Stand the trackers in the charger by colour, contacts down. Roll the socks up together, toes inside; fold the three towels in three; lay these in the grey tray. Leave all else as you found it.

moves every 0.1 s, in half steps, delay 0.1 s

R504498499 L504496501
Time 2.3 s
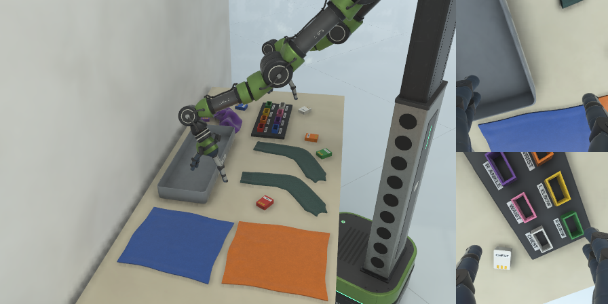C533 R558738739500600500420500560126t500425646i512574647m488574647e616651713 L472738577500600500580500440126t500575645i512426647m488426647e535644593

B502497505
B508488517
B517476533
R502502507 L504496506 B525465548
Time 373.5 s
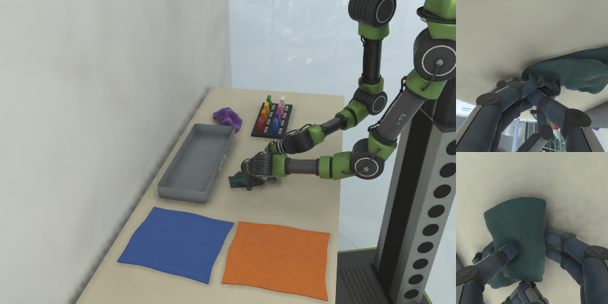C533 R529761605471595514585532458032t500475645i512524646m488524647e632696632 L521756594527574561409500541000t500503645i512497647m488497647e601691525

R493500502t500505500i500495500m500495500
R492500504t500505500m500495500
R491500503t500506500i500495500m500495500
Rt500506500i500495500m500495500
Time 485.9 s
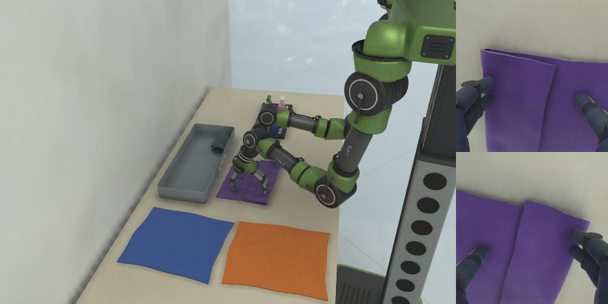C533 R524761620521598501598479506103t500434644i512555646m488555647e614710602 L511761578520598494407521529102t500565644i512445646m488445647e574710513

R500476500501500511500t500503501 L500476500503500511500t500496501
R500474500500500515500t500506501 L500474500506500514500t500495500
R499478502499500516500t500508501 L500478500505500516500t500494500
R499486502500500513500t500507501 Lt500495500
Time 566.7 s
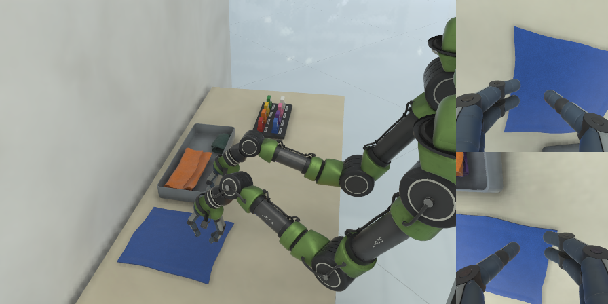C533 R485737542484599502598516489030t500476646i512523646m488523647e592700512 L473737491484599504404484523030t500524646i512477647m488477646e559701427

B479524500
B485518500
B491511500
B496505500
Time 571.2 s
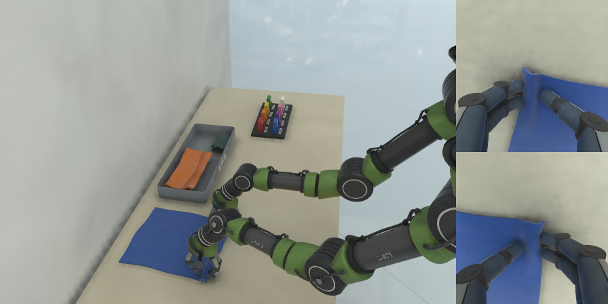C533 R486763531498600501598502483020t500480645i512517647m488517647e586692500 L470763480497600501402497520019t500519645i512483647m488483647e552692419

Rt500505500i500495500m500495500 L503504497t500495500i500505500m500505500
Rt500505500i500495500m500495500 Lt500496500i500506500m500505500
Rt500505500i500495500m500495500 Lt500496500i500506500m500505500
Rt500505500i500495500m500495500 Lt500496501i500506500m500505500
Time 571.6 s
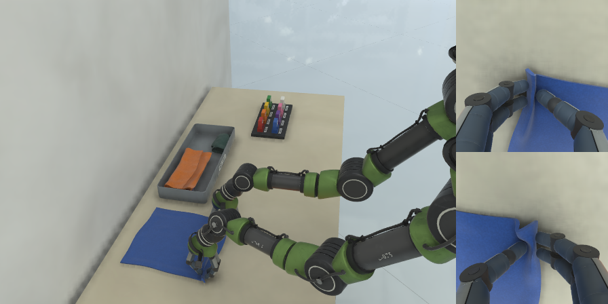C533 R486763531498600501598502483009t500486645i512512647m488512647e586692500 L470763480497600501402497520008t500514645i512488647m488488647e552692419

Rt500505500i500495500m500494500 Lt500496501i500506500m500506500
Rt500500501i500494500m500494500 Lt500501500i500507499m500506500
Rt500500499i500493499m500493499 Lt500501499i500508498m500507499
Rt500500499i500492499m500492499 Li500508498m500508499
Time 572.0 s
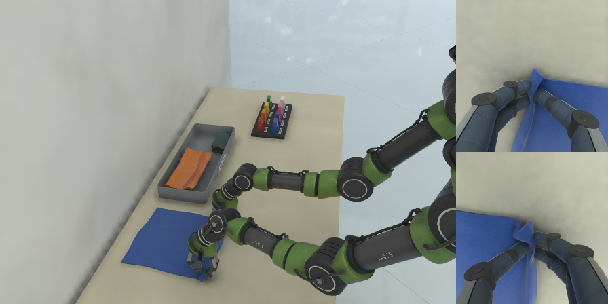C533 R486763531498600501598502483003t500488646i512508648m488508648e586692500 L469763480497600501402497520003t500512646i512492648m488492648e552692419

Rt500505498i500496498m500496498 Lt500492497i500506497m500505497
Rt500510496i500493496m500493496 Lt500487496i500508496m500507496
Rt500515494i500490494m500490494 Lt500483493i500511494m500510494
Rt500516494i500489495 Lt500484494
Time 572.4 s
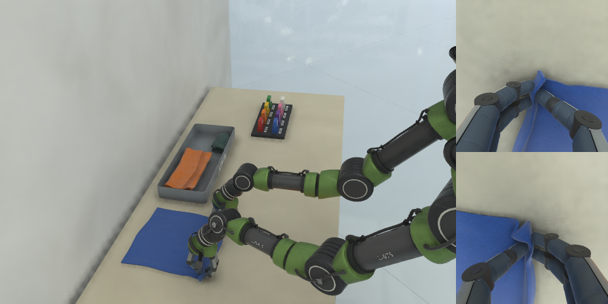C533 R487763531498600501598502483002t500487645i512506647m488505647e586692500 L470763480497600501402497521000t500512645i512495647m488495647e552692419

Ri500489495m500489495 Li500511495
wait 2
R507500498 L508500496
R511494497499498502500 L514496496500500500500
R523484495501498504500 L525486493501500503500
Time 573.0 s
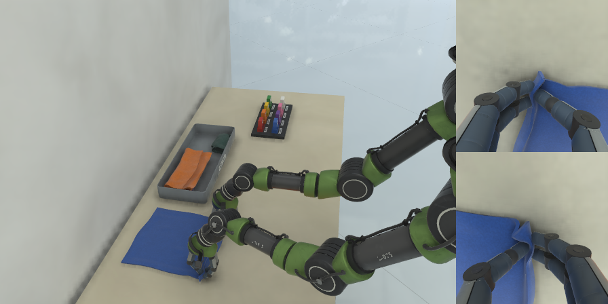C533 R487763531498600501598502483001t500488645i512506647m488505647e586692500 L470763480497600501402497521000t500511645i512495647m488495647e552692419

R535476490500496506500 L538476491501500504500
R553476486500496506500 L557476487500500506500
R566480484501496504500 L573482483
R577490483501496503500 L584490481501500504500
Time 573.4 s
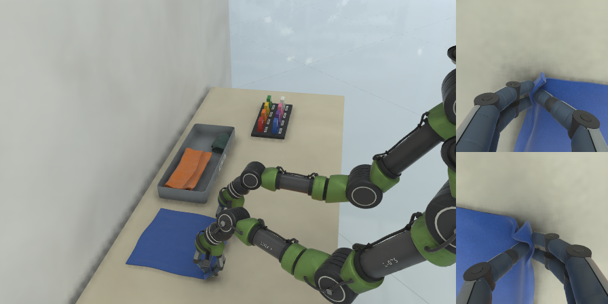C533 R492760529494600501599506485001t500488646i512506647m488505647e593698498 L476760478495600501402495521000t500511645i512495647m488495647e558697415

R581494482 L586494479
R584498481499498502500 L586498479
R584498481499498502500 L588498480
R586498481 L588498480
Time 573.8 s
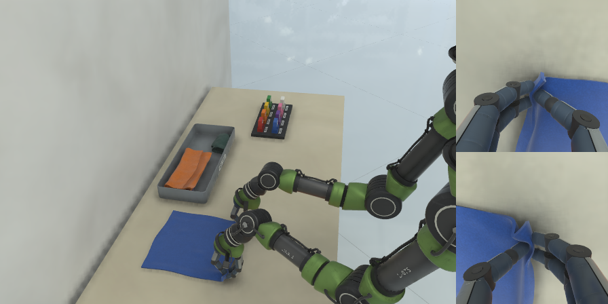C533 R505759527493600501599507486001t500488646i512506647m488505647e606705494 L490759475493600502402493521000t500511645i512495647m488495647e569704408

R586498481500496500500 L589498478
R586498481 L587498478
R584498481 L587498478
R582498480 L588498480
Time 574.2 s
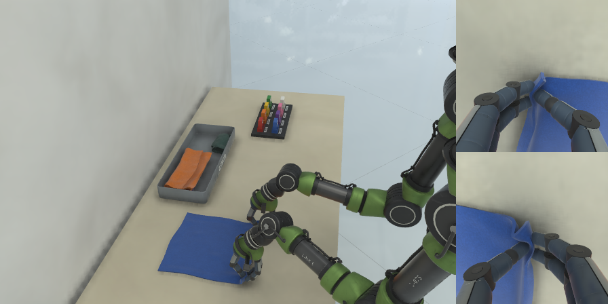C533 R519759524492600501599508488001t500488646i512506647m488505647e620709490 L504759472493600502402493521000t500511645i512495647m488495647e579708401

R582498480 L587498478
R582498480500498500500 L588498480500498500500
R584498481 L586498479
R581498482 L585498479
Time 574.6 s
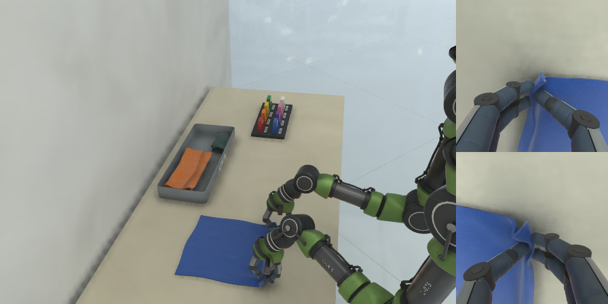C533 R533759521492600501599508489001t500488646i512506647m488505647e632712485 L519759469493600502402493520000t500511645i512495647m488495647e587711393

R577498483501498498500 L580498480
R568498484 L571498483
R560498484 L562498484
R550498487 L552500487501498498500
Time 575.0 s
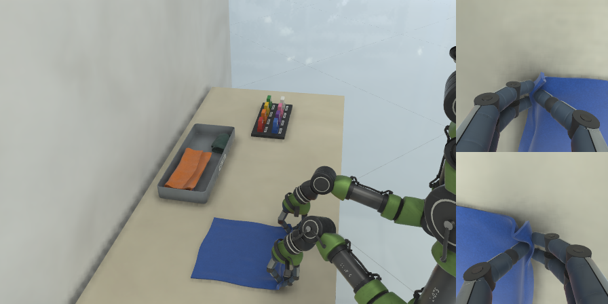C533 R545759518493600501599507490001t500488646i512506647m488505647e643712480 L531759466493600502402492520000t500511645i512495647m488495647e593712386

R544498489 L546500488
R534498492 L537500491500498500500
R528500492 L530498493
R521498494 L523498495
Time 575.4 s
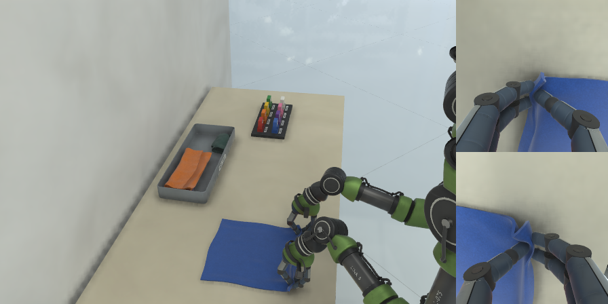C533 R552759516493600501599507490001t500488646i512506647m488505647e650711477 L539759464493600502402493519000t500511645i512495647m488495647e595712382

hold
R507498498 L509500497
hold
R503500499
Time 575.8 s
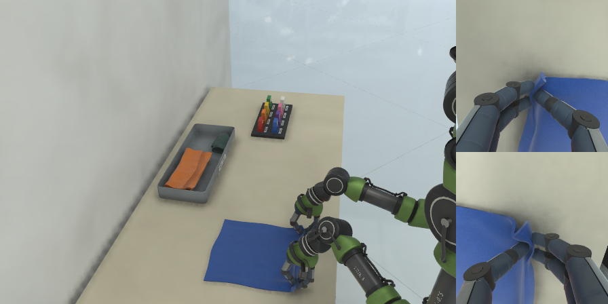C533 R554759516493600501599507490001t500488646i512506647m488505647e652711476 L541759464493600501402493519000t500511645i512495647m488495647e596712380

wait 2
R498494499 L498496499
R494490500 L494490500501500498500
R484480503499500497500 L482480503499500496500
R473472506499500496500 L473472506
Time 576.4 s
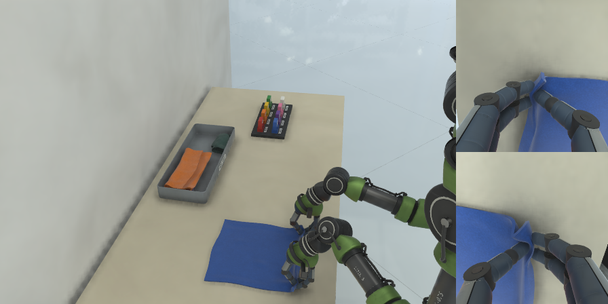C533 R553758516493600501599507490001t500488646i512506647m488505647e652711476 L541758464493600502402493519000t500511645i512495647m488495647e596712380

R461462511 L461464511499500496500
R452458512499500496500 L452458512499500496500
R443460513499500496500 L443458513499500496500
R439466514500500494500 L439466512
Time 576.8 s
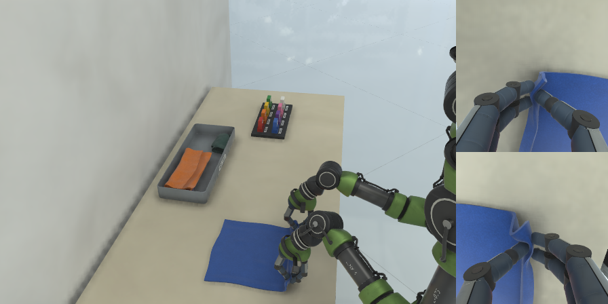C533 R548753517495600500599505490001t500488646i512507647m488505647e645712479 L535753465496600501402496519000t500511645i512495647m488495647e593712385

R434480515500500494500 L437480513499500496500
R434494515500500494500 L434496515499500496500
R437512513 L438512516499500496500
R443524513 L444526511
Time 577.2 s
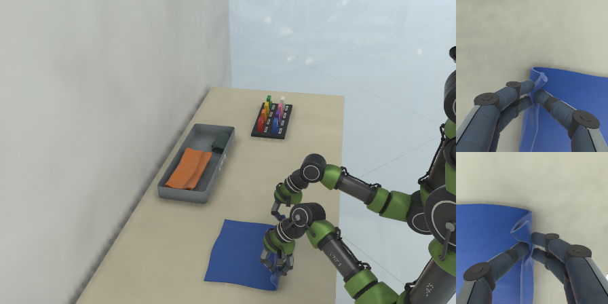C533 R537749520499600500599501490001t500488646i512507647m488505647e633712485 L524749468499600501402499519000t500511645i512495647m488495647e588711392

R457534509 L457534509
R468536507 L468536507
R480534504 L480534504
R487528502 L487528502
